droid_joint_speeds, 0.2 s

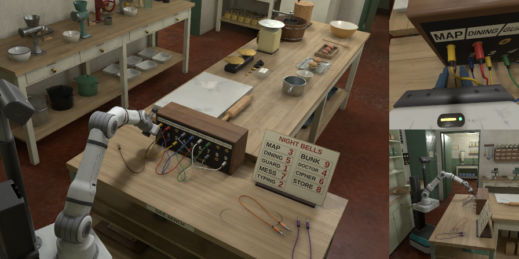R joints -36 38 83 -25 22 36, 693 408 103, 60 23 -77, 35 -94 -1, 27. Torso joints 390. Base. Camera -282 -1109 1297, 53 65 -54, 80 -60 6

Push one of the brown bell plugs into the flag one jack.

[-0.10, -0.46, 0.35, 0.46, 0.08, -0.59, 0.75, 0.000, 0.000, 0.000, 0.00]
